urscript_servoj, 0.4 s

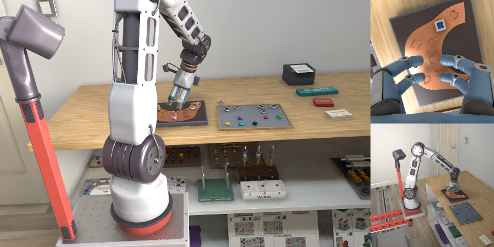R joints 25 10 120 24 56 -26, 725 -98 61, 9 34 -94, 97 -25 0, 27, tips 18 -22 131, 18 21 131, -18 22 131, -18 -22 131. Torso joints 216. Base. Camera -352 -149 518, 89 2 -45, -1 -100 -5
servoj([0.4447, 0.1677, 2.1018, 0.4226, 0.9836, -0.4463])
rq_move(200)
set_thumb([0.018, -0.022, 0.131])
set_index([0.018, 0.021, 0.131])
set_middle([-0.018, 0.022, 0.131])
set_ring([-0.018, -0.022, 0.131])
set_torso([0.216])
set_base([0.000, 0.000, 0.0000])

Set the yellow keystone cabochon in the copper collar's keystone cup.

servoj([0.7303, 0.1733, 2.1097, 0.4146, 0.9736, -0.4510])
set_index([0.018, 0.022, 0.130])
set_middle([-0.018, 0.023, 0.131])
set_base([0.000, 0.000, 0.0001])
